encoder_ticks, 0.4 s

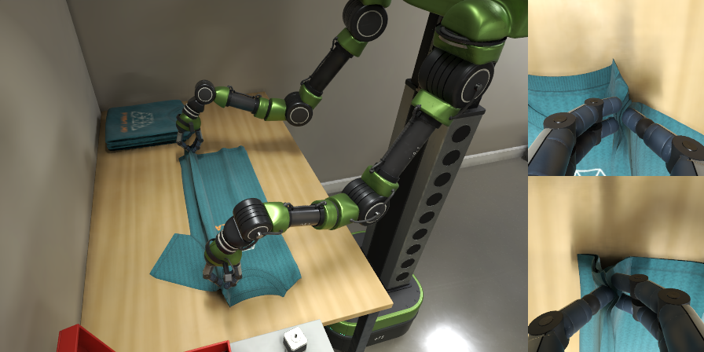R joints 12 25 85 14 -71 160, 677 -317 879, 2 0 -100, -99 -15 -2, 0, tips 0 -10 144, 12 3 146, -12 5 146. L joints 10 24 86 12 -71 162, 672 303 878, 1 0 -100, 99 -14 1, 0, tips 0 14 145, 12 -3 146, -12 -3 146. Torso joints 602. Base. Camera 742 881 1716, -22 -74 -64, -96 28 1
2180,2337,3010,2203,1242,3867,0,0,-10,144,12,3,146,-12,5,146,2163,2325,3027,2189,1237,3892,0,0,14,145,12,-3,146,-12,-3,146,602,0,0,2048

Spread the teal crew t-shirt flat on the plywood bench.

2183,2321,3058,2203,1210,3872,0,0,20,125,12,-20,132,-12,-21,131,2167,2309,3076,2190,1206,3896,0,0,-20,124,12,22,131,-12,22,131,602,0,0,2048
